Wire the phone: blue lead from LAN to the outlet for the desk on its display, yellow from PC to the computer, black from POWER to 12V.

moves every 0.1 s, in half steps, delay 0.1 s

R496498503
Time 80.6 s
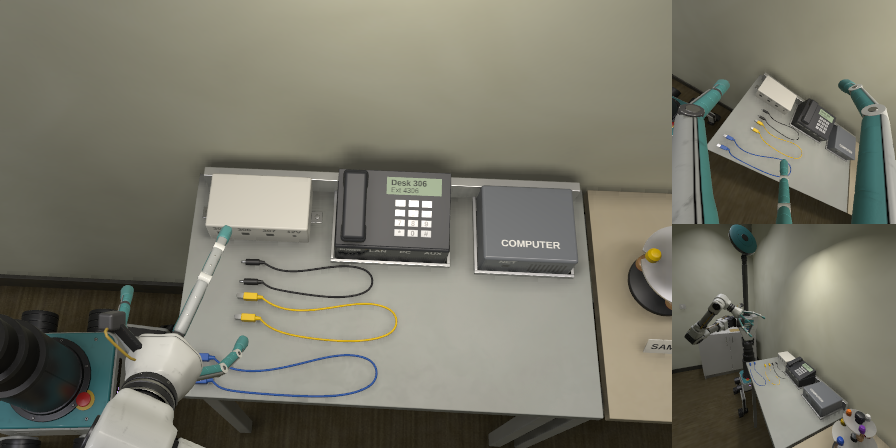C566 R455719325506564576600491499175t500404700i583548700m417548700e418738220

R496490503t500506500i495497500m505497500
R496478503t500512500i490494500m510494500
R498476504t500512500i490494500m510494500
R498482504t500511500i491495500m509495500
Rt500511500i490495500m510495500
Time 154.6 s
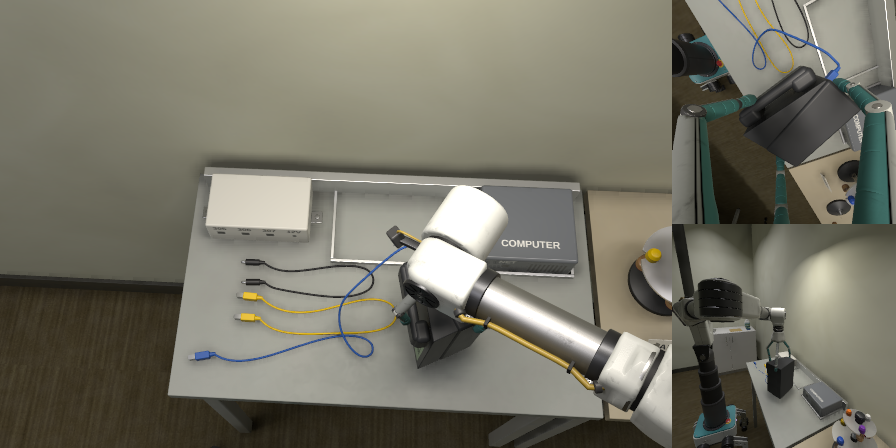C566 R538760334500600500585500553131t500447699i579538699m433530700e595668264

Rt500524498i441476502m555481496
Rt500523498i442477502m554482496
Rt500521498i444478502m552483496
R496486498503496499500
R497482496503490499500i444479503m551484497
R496478494503482499500t500520498i445480502
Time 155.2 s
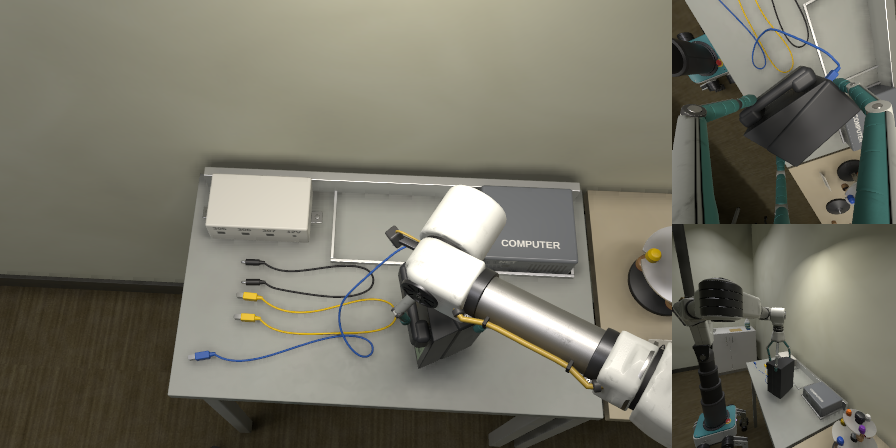C566 R538760334500600500584500554131t500447699i580539699m433531700e595667265

R497478492503474499500t500519499i445480503m551485498
R497480492504466497500
R499482493502460496500i446480503m551485497
R501484494501456498500t499520498i443479502m556482495e503498490
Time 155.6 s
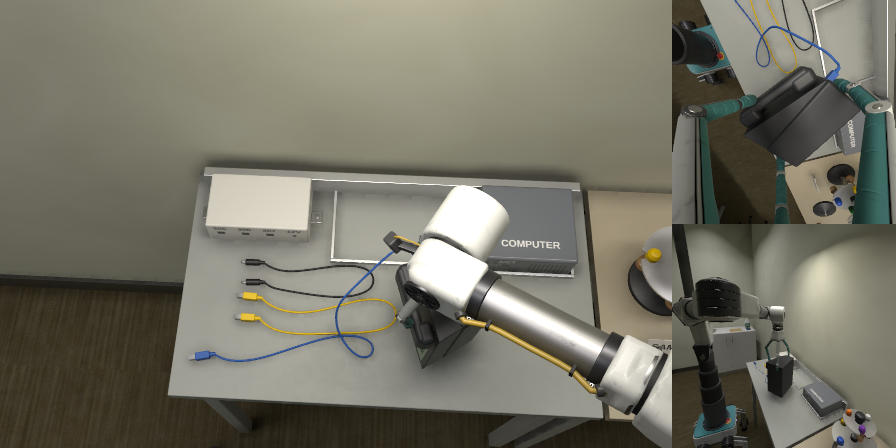C566 R538758333500600500577500564131t500447699i579539699m433532700e595668263

R501486494501452498500m557482495e503498490
R503488495503450499500m553484496e504502487
R502488496503450499500i444480503m552485497e504502487
R504488497503450499500t499518499i445481503
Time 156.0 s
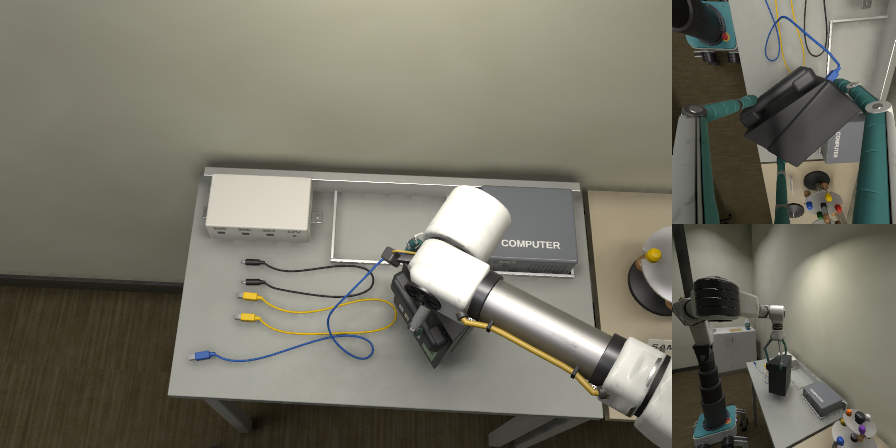C566 R539757333500600500557500582131t500448699i579539699m433532700e595667262

R504488502503450499500t499517499i446482503m551486497
R503488504503450499500
R502488505503450499500
R504490506503448499500
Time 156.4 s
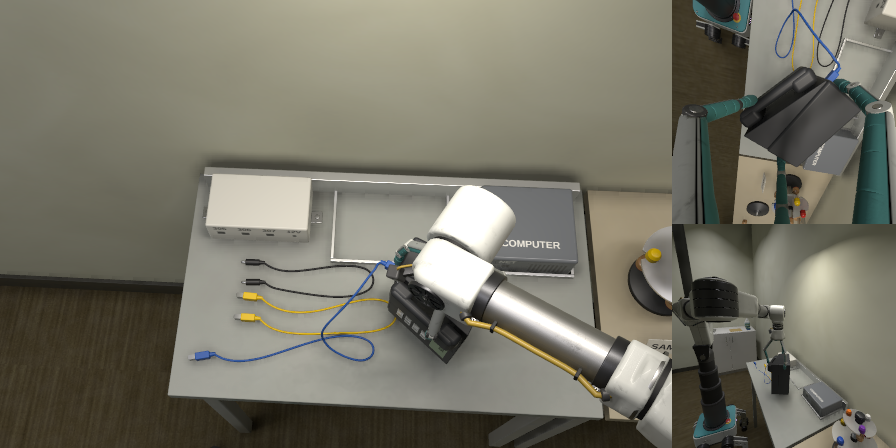C566 R540757333500600500531500595131t500448700i579540699m433533700e596668262

R503490508503448499500t499516499i447483503m550487498
R504488511503448499500t499515499e501502498
R503488512503450499500t499515499e500500500
R502488514502450501500t499515499e500498500
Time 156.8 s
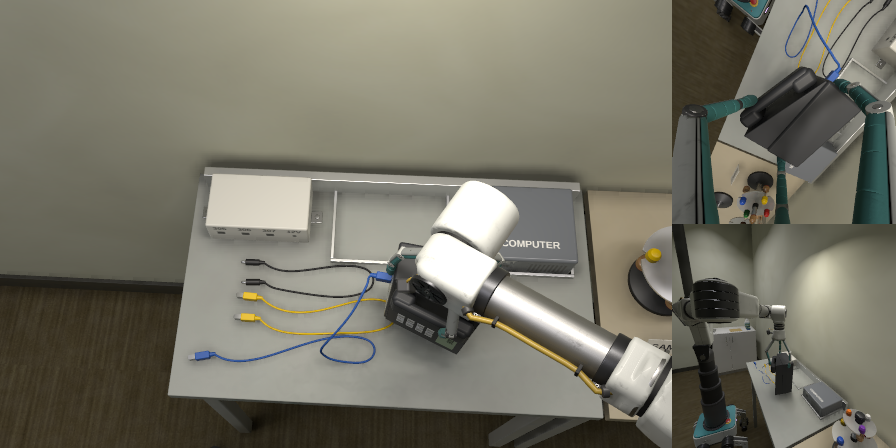C566 R541757335500600500502500600131t500448700i579540699m433533700e596668262

R502490514504450502500t499516499m551487497e496498505
R502490519504448502500t499516499i446482503
R502490523504448500500t499515499
R501490529504450500500t499515499i447483503
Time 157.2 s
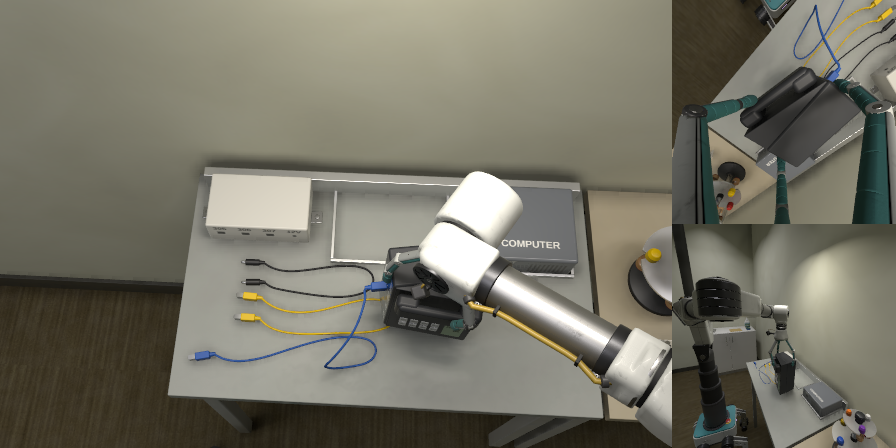C566 R542756337499600500473499596131t500448700i579540699m433533700e595667264

R501490536503450499500t499514499
R498490541502450501500t499514499m551488498
R498490546502448501500t499514499
R497492552504448502500t499514499
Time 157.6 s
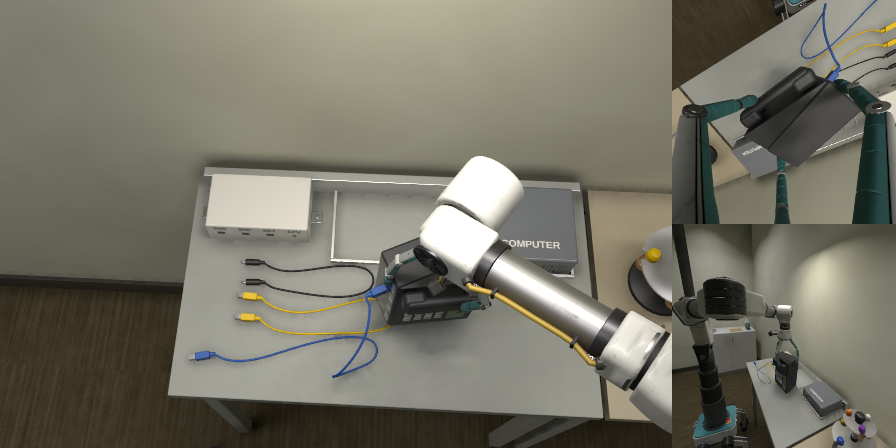C566 R543756343499600501447499585131t500448699i579540699m433533700e593667268

R496492554504450502500t499514499e482496538
R495492557504450502500t499514499e477492542
R494490559504450502500t499514499i447484503
R496490560504448502500t499514499m552488497
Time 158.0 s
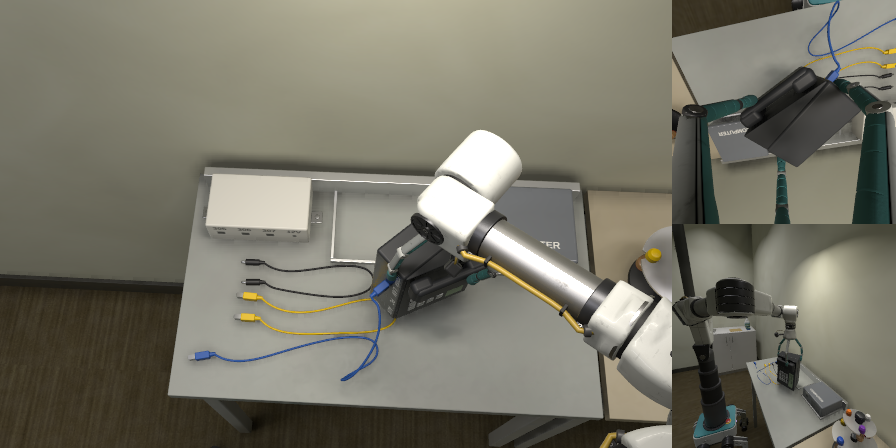C566 R543757352499600501424499566131t500448699i579540699m433533700e590666275

R496490560504448502500t499513499
R496490560503448499500t499513499
R495492557503450499500t499513500m551488498
R494492555502450501500t499512500
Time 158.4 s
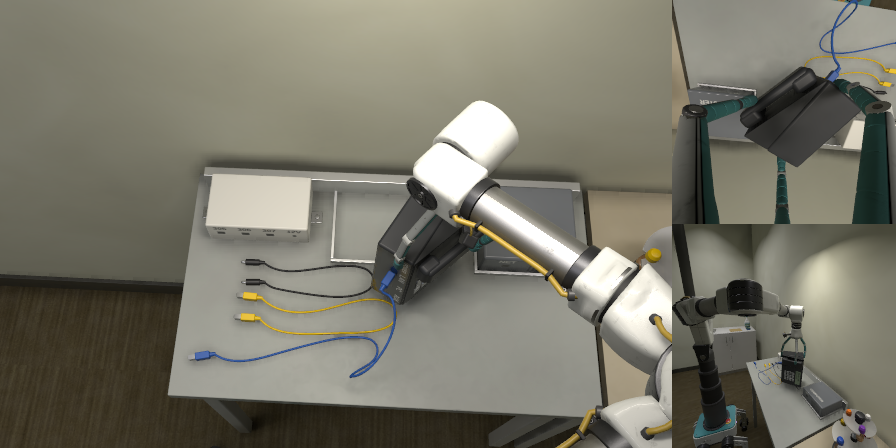C566 R542757363499600501409498540131t500448699i579540699m433533700e586665282

R495492553504450502500t499512499i447485503e474504541
R496490551504452502500t499515499i444483503m555486497
R495492547502456501500t499518499i440480502m563482494
R495494542502462501500t499517499i441481502m558485496
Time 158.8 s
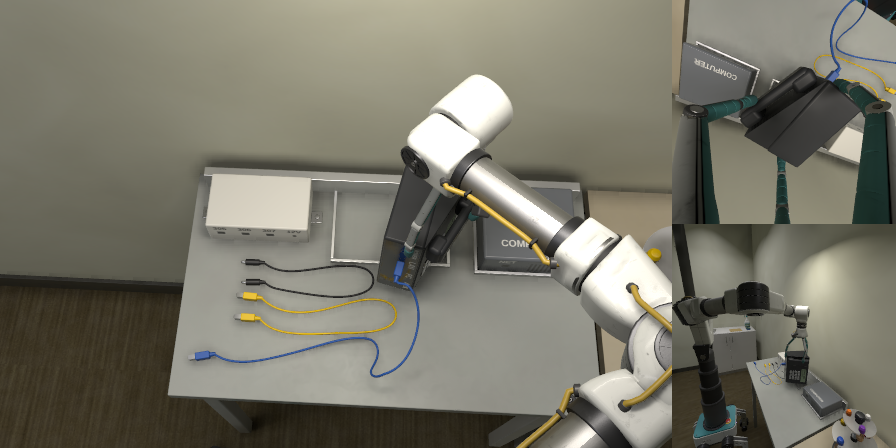C566 R542757372499600501401499513131t500448700i579540699m433533700e581666289

R498494541502470501500t499516499i442482502m556486496
R499494539502480501500t499514498i443483502m555487496
R500496538t498513499i445484503m554487497
R499496535t498511499i446485503m553488497
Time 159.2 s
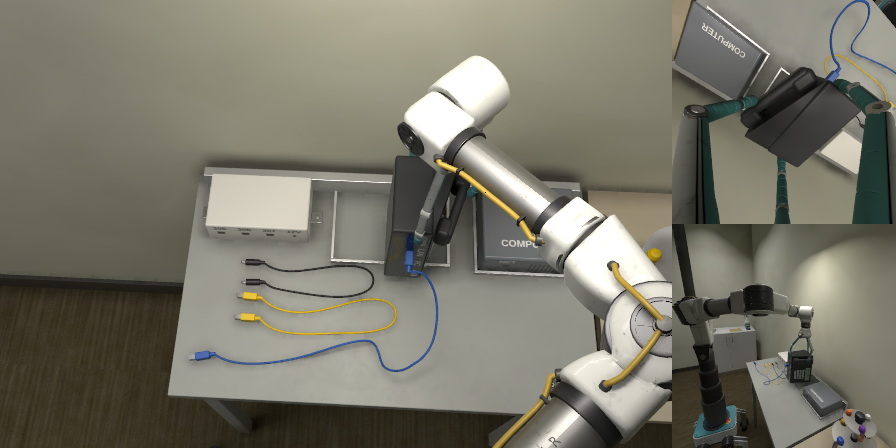C566 R542758380499600501400499494131t500449700i579540699m433533700e577667295

R501496531t498510500i447486503m551489498
R499494521t498510500i448486503
Rt498510500
R497488501499500502500t498513499i444484502m556487496
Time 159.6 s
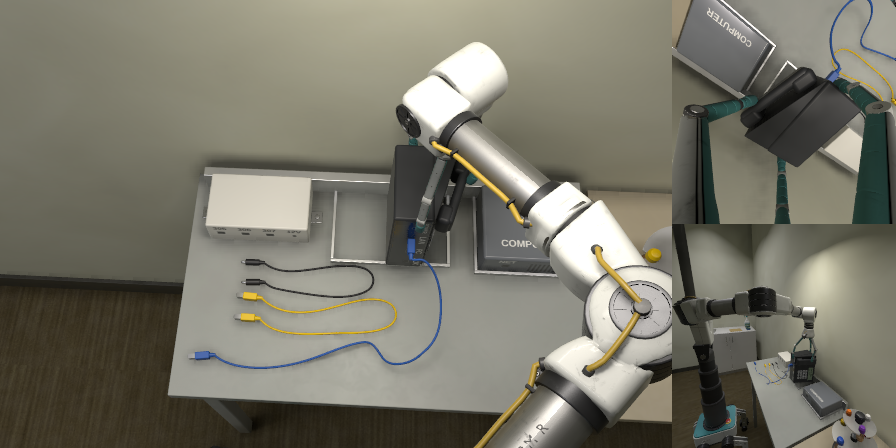C566 R543759386499600501400499492131t500448700i579540699m433533700e574669299

Rt498517498i438481501m565481493
R497488496t498518498i437480501m564482493
Rt498516498i439482501m559485495
Rt498513499i442484502m556487496
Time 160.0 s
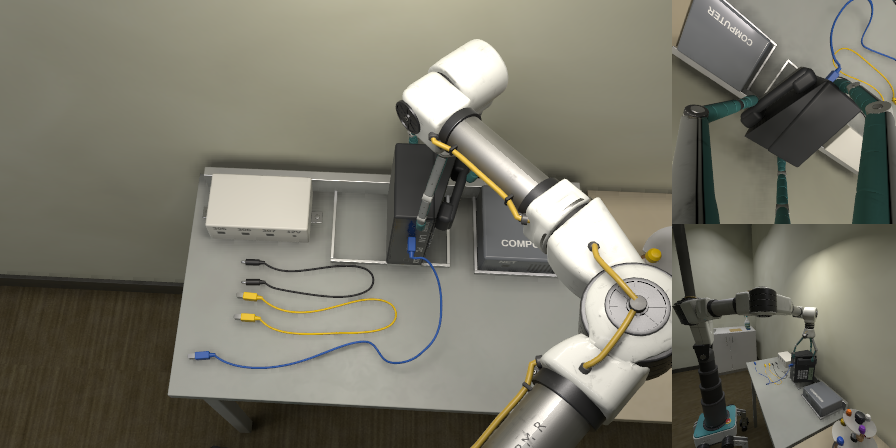C566 R543759386499600501400499492130t500449700i579540699m433534700e573669299

Rt498510500i445486503m554488497
Rt498508500i447487503m551490498
Rt498507500i449488503m550491498
Rt498511499i445485503m554489497
Rt498516498i439482501m565482493
R497486496t498517498i437481501m566482493
Rt498515499i439482501m560486495
Rt498511499i442485502m556488496
Rt498508500i445487503m553490497
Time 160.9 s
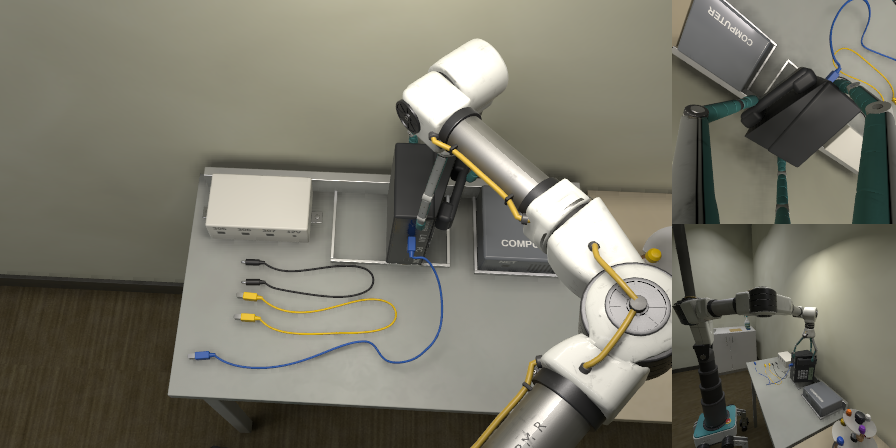C566 R543759386499600501400499492130t500449700i579540699m433534700e573669299

Rt498506500i448488503m551491498
Rt498506500i449489503m550492498
Rt498508500i446487503m553490497
R496490498t498512499i442485502m558487496
R497490501500502500500t498512499
R497492505t498513499i440484502m559487496e491502509
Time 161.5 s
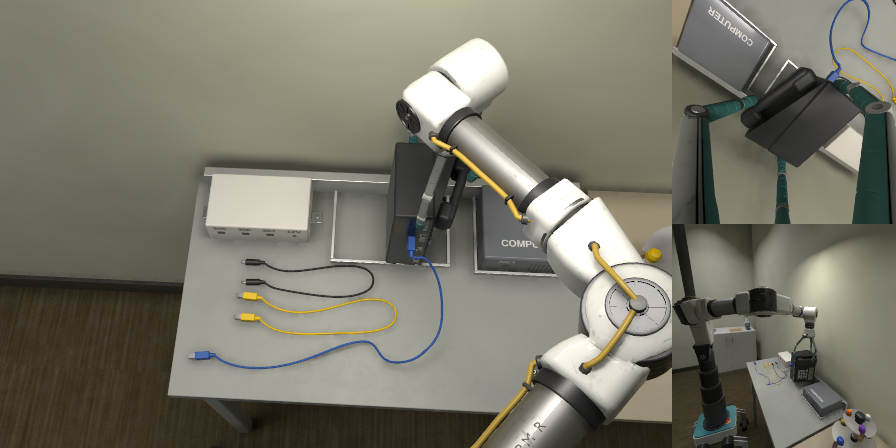C566 R543759386499600501400499492131t500449700i579540699m433534700e573669299

R498494508t498511499i442485502m558488496e489498510
R498496508t498509499i444487502m556489496
R499496506t498508500i445488503m555490497
Rt498507500i446488503m553491497
